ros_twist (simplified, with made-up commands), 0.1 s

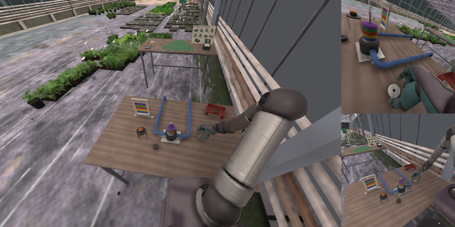R 475 -31 39, -16 23 -96, 81 59 0, 34, tips 15 13 124, 15 80 125, 6 44 74, -10 40 66, -21 39 60. Base. Camera 21 159 777, 66 5 -75, 8 -100 0

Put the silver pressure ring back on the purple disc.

twist: {linear: {x: 0.004, y: 0.000, z: 0.003}, angular: {x: -0.05, y: 0.04, z: -0.03}}
gripper: {position: 0.034}
thumb: {thumb_x: 0.000, thumb_y: 0.000, thumb_z: 0.000}
index: {index_x: 0.000, index_y: 0.000, index_z: 0.000}
middle: {middle_x: 0.000, middle_y: 0.000, middle_z: 0.000}
ring: {ring_x: 0.000, ring_y: 0.000, ring_z: 0.000}
little: {little_x: 0.000, little_y: 0.000, little_z: 0.000}
cmd_vel: {linear: {x: 0.000, y: 0.000}, angular: {z: 0.00}}
